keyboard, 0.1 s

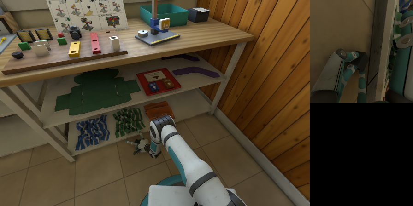R -141 1053 571, -58 56 60, 46 -38 80, 94, tips 0 -24 147, 112 -36 129, 68 95 130, -12 20 150, -10 -3 147. Base. Camera 1083, 0 71 70, 100 0 0

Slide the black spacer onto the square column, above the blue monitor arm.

> d10 r1 s5 x15
